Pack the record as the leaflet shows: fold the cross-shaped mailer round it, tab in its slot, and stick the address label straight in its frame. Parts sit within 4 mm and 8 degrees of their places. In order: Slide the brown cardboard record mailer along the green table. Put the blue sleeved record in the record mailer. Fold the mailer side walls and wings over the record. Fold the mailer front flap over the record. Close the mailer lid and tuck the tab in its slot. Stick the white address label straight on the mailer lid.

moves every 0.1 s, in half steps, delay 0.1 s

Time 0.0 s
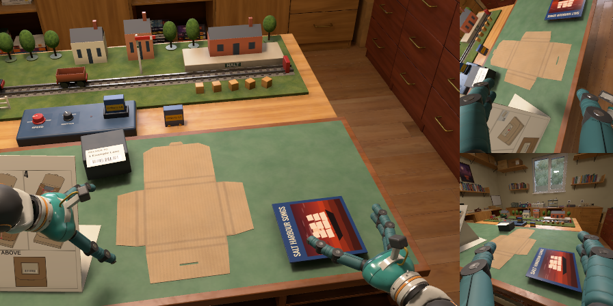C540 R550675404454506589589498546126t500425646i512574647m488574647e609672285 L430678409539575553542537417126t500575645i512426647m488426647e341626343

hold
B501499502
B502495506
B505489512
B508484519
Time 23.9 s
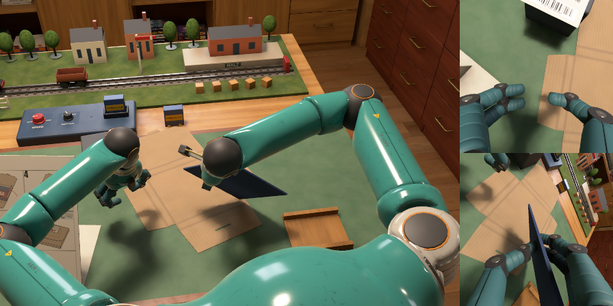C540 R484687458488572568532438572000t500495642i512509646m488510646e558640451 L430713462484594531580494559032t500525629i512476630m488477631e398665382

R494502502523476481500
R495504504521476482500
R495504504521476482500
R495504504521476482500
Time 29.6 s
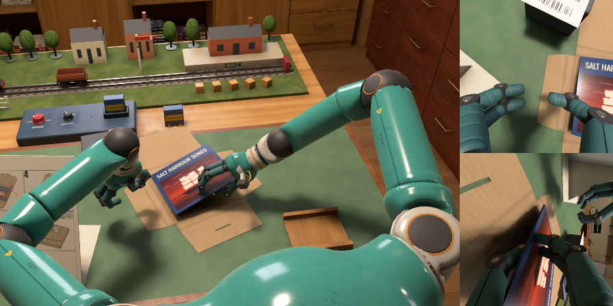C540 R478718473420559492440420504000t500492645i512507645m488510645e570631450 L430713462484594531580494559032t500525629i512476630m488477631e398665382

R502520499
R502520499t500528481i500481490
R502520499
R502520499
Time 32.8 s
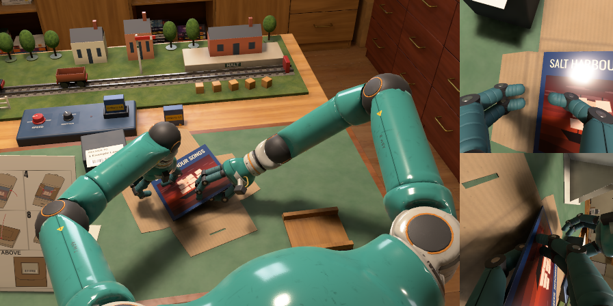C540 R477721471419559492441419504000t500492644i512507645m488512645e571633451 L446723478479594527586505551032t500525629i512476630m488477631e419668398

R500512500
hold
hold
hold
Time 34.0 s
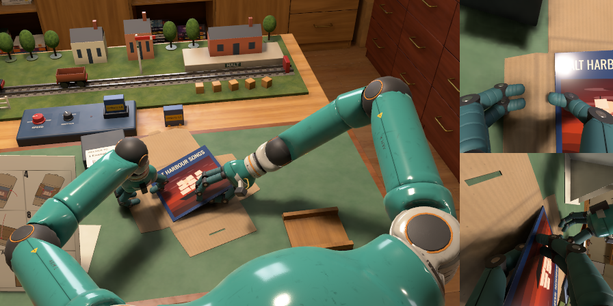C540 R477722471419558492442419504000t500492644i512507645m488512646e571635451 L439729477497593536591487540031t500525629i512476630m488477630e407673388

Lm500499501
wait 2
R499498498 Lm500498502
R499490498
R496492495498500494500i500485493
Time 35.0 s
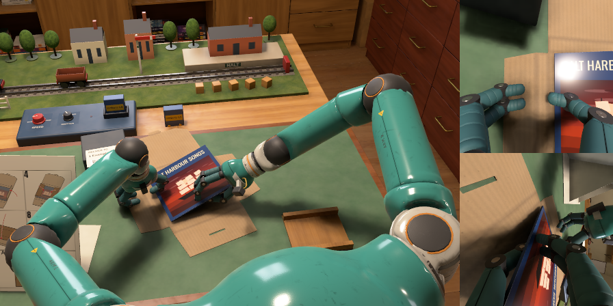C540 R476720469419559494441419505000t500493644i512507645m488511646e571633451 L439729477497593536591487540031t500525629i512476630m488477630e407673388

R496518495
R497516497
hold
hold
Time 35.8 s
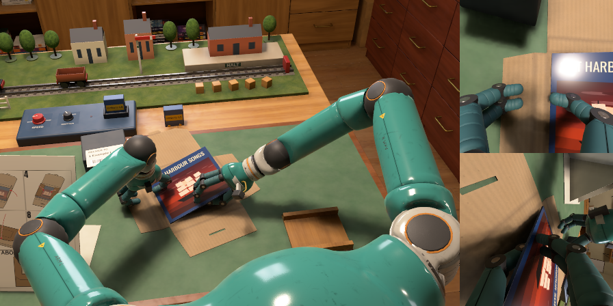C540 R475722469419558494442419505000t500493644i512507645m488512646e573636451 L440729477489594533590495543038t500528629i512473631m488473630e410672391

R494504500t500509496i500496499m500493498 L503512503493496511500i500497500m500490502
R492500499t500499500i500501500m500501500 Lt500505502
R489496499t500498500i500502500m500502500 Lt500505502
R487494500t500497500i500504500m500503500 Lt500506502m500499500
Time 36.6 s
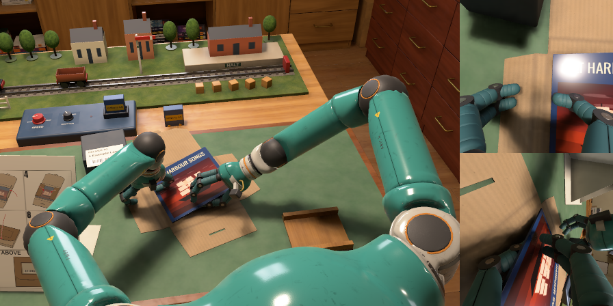C540 R474722468420560493440420506017t500482645i512514645m488518646e570634451 L440729478483594530589501545048t500532628i512469631m488464631e414671394

R505502491m500501500 Lm500504500
R506504492t500496500 Lm500505500
R508504491 Lm500504500
R507504489t500496501 Lm500503500
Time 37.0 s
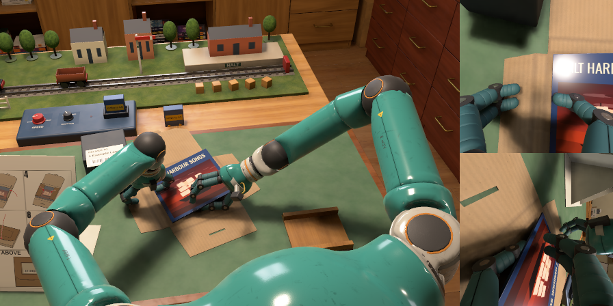C540 R475722466420560493440420505024t500479644i512519646m488520646e571634451 L440729478483594530589502545046t500532628i512469631m488467631e414671395

R505504488 Lt500505504m500503500
R507504486t500496502
R508504485
R508504485 Lm500499500
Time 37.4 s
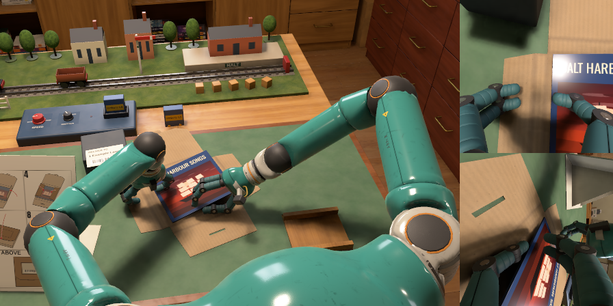C540 R477722463420560493440420505023t500479644i512520646m488520646e574635451 L440729478483594530589501545045t500532629i512469631m488470631e414671395

R509504482 Lm500499500
R509500482t500495502
R510490481 Lm500499500
R510478481t500496502 Lm500498500
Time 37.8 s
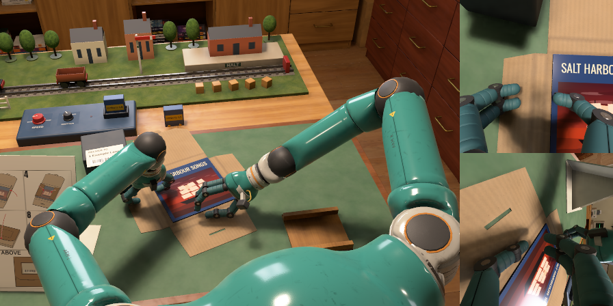C540 R479721459420560493440420505024t500478645i512520646m488520646e578635451 L440729478483594530589501545046t500532629i512469631m488470631e414671395

R508458485t500499500
R507448486t500503499
R504466492 Lt500504503
R500490497t500503499
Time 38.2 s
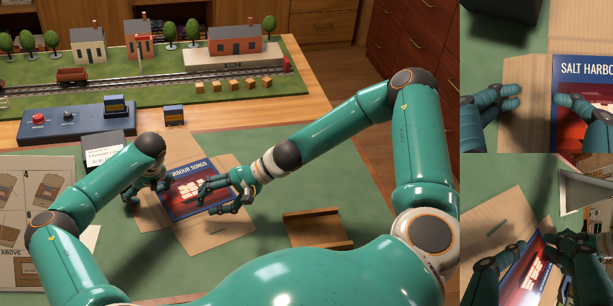C540 R481713456420560493440420505026t500477646i512520646m488520646e582629449 L440729478483594530589501545046t500532630i512469631m488469631e414671395

Lm500501500
hold
Lt500504502
Lt500503502
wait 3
R487498537493524498500t500491500i500509500m500509500 L497510497500500497500t500495501i500505500m500505500
R474494572486548499500t500483500i500518500m500517500 L496510495502502496500t500494500
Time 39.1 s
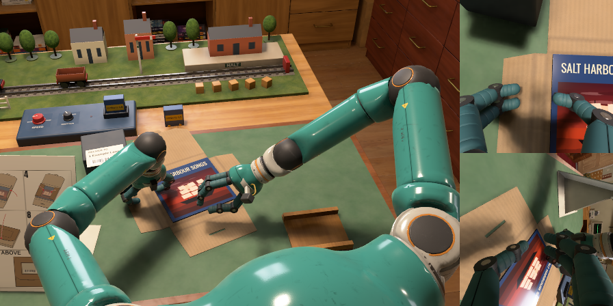C540 R481712456420560493440420505024t500479645i512520646m488520646e582627448 L440729478483594530589502545046t500532629i512469631m488469631e414671395

R472494578483556499500t500479500i500522500m500522500 L493508495503504495500i500505500m500505500
R476494577483556499500 L495508497504504492500t500496500i500504500m500505501
R481492571483556501500 L497506497504502492500t500500499i500501500m500500501
R485492563480554504500 L497506497504502492500t500494497i500506498m500504499
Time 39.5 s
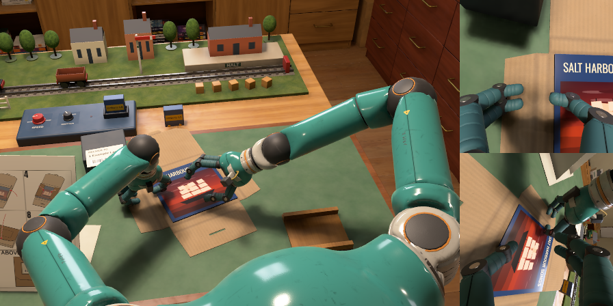C540 R475711472423561516447424538063t500459645i512539647m488539647e583637450 L439729477488594533590496543035t500527630i512475630m488474629e411672392

R488490557478554505500 Lt500489495i500510496m500509498
R489490549478554508500t500499500 Lt500487494i500512495m500510497
R492494543476554509500 Lt500492497i500508497m500508498
R494496539476554509500 Lt500508505i500493504m500494504
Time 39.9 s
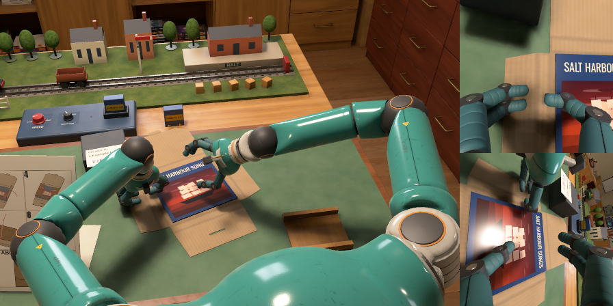C540 R472709485431563536472431567069t500457645i512543646m488543646e582648451 L439730477492594534590492542018t500517625i512483627m488481627e409672390

R496498532475552508500 Lt500510506m500491506
R498502525475552508500 Li500491504m500489506
R500506521474552506500e466508503 L499504498i500496501m500490505
R503508519472552508500e464504501 Lm500490504
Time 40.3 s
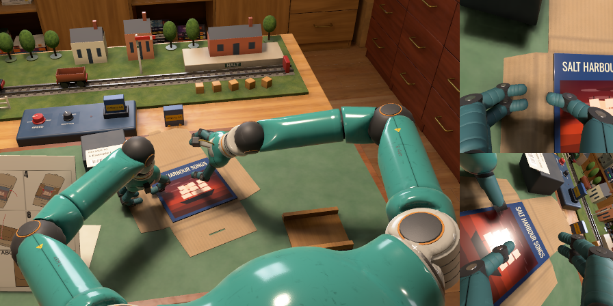C540 R472708493445567549507445583069t500456645i512543646m488543646e576653452 L440729477492594535590492542027t500523629i512478631m488481629e409672390

R503510513472550508500e464506501 Lm500490504
R504514507471550506500
R506518500473550505500 Lm500492504
R506518498473550505500 Lm500492504
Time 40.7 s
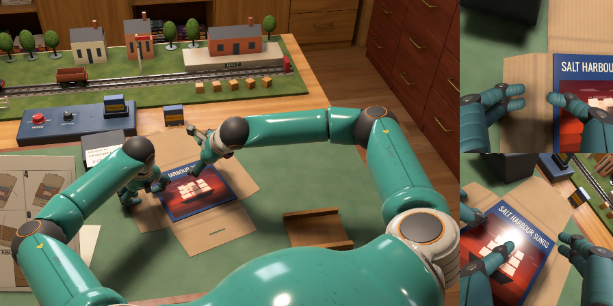C540 R473711496461576552543466583069t500456645i512543646m488543646e569654452 L440729477492594534590492542031t500524630i512476631m488477630e409672391

R509524492470550502500
R510526487469550500500
R511526485470550502500 Lm500492504
R511528485472548500500
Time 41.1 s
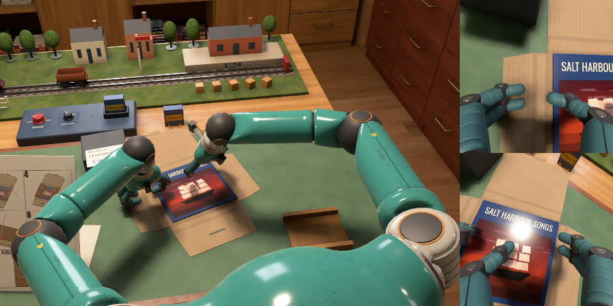C540 R476716494478587545573484566069t500456645i512543646m488543646e561657452 L440729477492594534590492542031t500524630i512476631m488477630e409672391

R508532488477536501500 Lm500491504
R504536492484524500500
R503532497
R500522500497504500500
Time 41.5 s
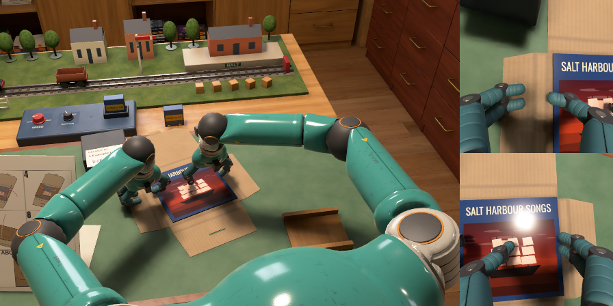C540 R478723491489594534589495544069t500456645i512543646m488543646e556660451 L440729477492594534590492542031t500524630i512476631m488477630e409672391

R501522502 Lm500492504
R501522502499500498500m500499501 Lm500493504
hold
Rt500499501
R503520500 Lm500494504
R503514500m500498502
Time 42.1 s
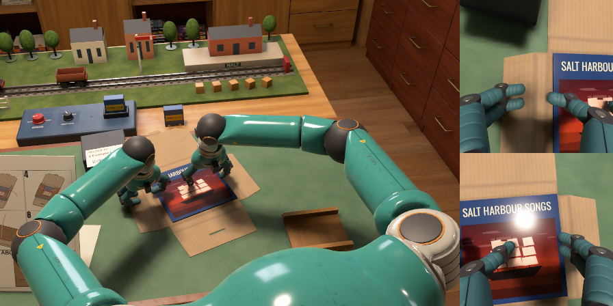C540 R478723491489594533590495543069t500457645i512543646m488544646e555661450 L440729477492594535590492542032t500524630i512476631m488475631e410672391

R503508500
R500508497
R498508494500502500500t500499500m500498501 Lm500494504
R497510490
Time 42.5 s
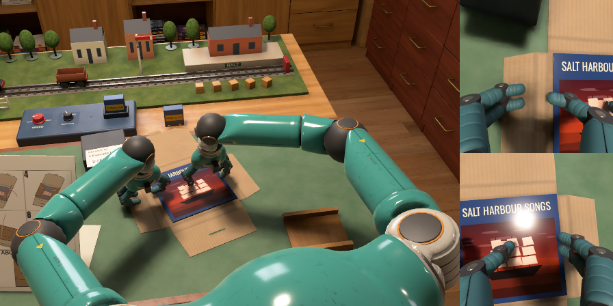C540 R478723491490594533590495543069t500456646i512543646m488543647e555660451 L440729477492594534590492542031t500524630i512476631m488476631e409672391

R497510490
R496510493m500497500
Lm500495504
hold
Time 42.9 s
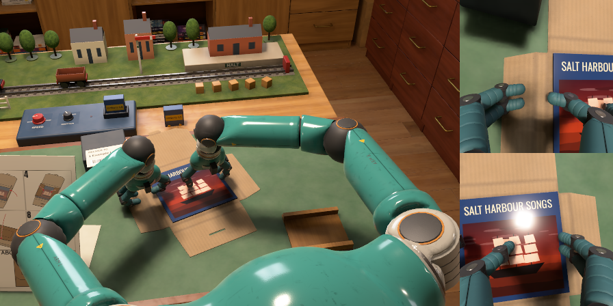C540 R477723489490594534591495542070t500456646i512543646m488544647e555660450 L440729477492594534590492542031t500524630i512476631m488476631e409672391

Rm500496499
R500508500
R504500502498498504500m500496499 Lm500495504
R511490504497496505500m500497500
R522486510495492512500 Lm500495504
R528492515493490516500t500501500m500501500
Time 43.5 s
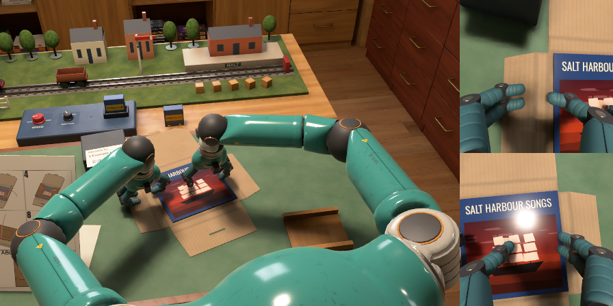C540 R478722490488594532590497543069t500455646i512543646m488541646e558660451 L440729477492594534590492542031t500524630i512476631m488476631e409672390

R522506513493494511500m500502500
R505516506
R493512498m500502500
R491506495
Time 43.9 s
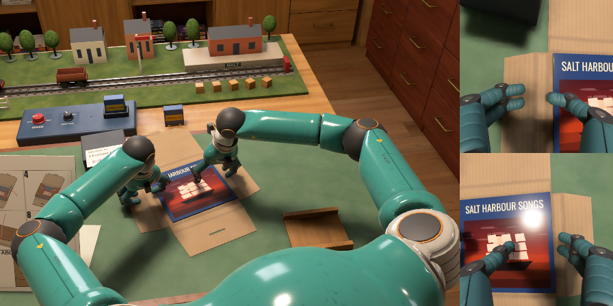C540 R482722492479594527588506547069t500456646i512543646m488542646e565661452 L440729477492594534590492542031t500524630i512476631m488476631e409672390

R491502495 Lm500495503
R490502498
hold
R497502500
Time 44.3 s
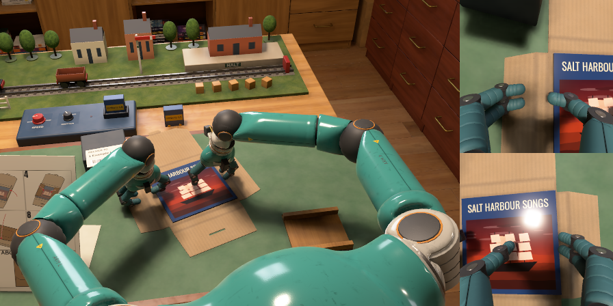C540 R480723491479594528588506547069t500456646i512543646m488543646e564662451 L440729477492594534590492542031t500524630i512476631m488476631e409672390

hold
hold
Rm500499501
Lm500496503
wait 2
R497504500
hold
Rm500498500
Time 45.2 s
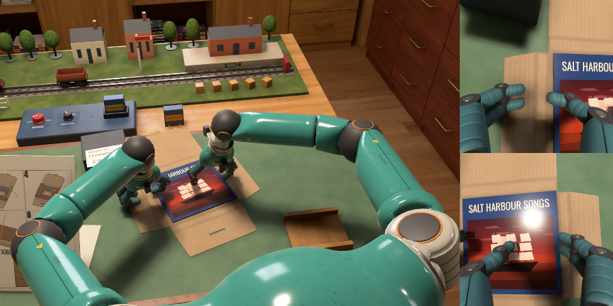C540 R480723490479594528588506547070t500456646i512543646m488544647e563662451 L440729477492594534590492542031t500524630i512476631m488476631e409672390

hold
Lm500496503
R497506500
R493506498
R492506496m500497500 Lm500496502
R492506496m500495500
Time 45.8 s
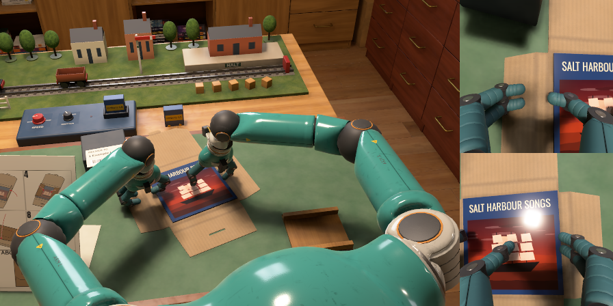C540 R479723490479594528588506547071t500456646i512543646m488546647e563662451 L440729477492594534590492542031t500524630i512476631m488476631e409672390

hold
Rm500493500
R497504500500500503500
Rm500493500 Lm500496503
Rm500492500
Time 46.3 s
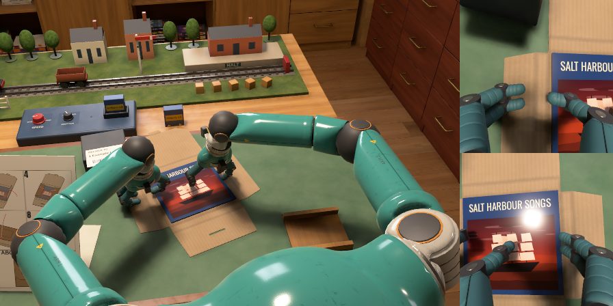C540 R479723490479594528588505547071t500456646i512543646m488546647e562662451 L440729477492594534590492542031t500524630i512476631m488476630e409672390

hold
R494504500m500491499
R496498501
R498488504m500490499
R493482519503502500500m500490500
R485488541510504494500m500500501
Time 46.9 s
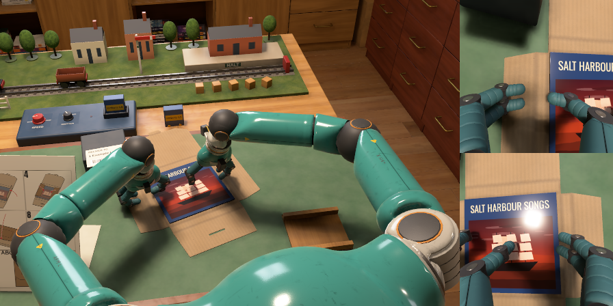C540 R478721491479594528588506547067t500456646i512543646m488538646e562661451 L439729477492594534590492542031t500524630i512476631m488476630e409672390

R475494555516506492500m500505501 Lm500496504
R469496560518508490500
R469498560518508490500m500504500
R469498560519508489500
